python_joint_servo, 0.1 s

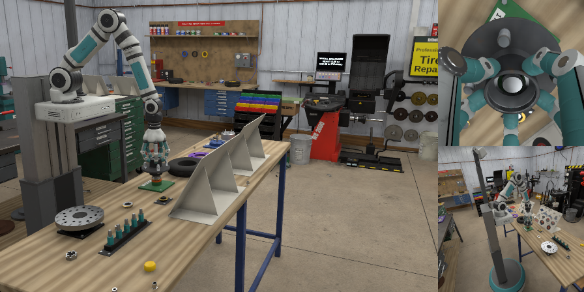R joints -14 37 122 1 20 30, 470 106 141, 0 0 -100, 96 -29 -1, 51, tips 0 -31 145, 31 -10 145, 20 28 146, -20 28 145, -31 -10 145. Torso joints 936. Base. Camera 1410 -1301 670, -38 88 -27, 92 40 1
arm.servo_j([-0.249, 0.653, 2.138, 0.012, 0.352, 0.528])
arm.gripper.move(0.051)
arm.move_thumb(0.000, -0.031, 0.145)
arm.move_index(0.031, -0.010, 0.145)
arm.move_middle(0.020, 0.028, 0.146)
arm.move_ring(-0.020, 0.028, 0.145)
arm.move_little(-0.031, -0.010, 0.145)
torso.move(0.936)
base.move(0.000, 0.000, 0.000)

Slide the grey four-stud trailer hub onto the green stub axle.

arm.servo_j([-0.249, 0.643, 2.142, 0.011, 0.356, 0.529])
arm.gripper.move(0.036)
arm.move_thumb(0.000, 0.008, 0.115)
arm.move_index(-0.020, 0.006, 0.097)
arm.move_middle(-0.013, -0.018, 0.096)
arm.move_ring(0.012, -0.016, 0.097)
arm.move_little(0.020, 0.006, 0.098)
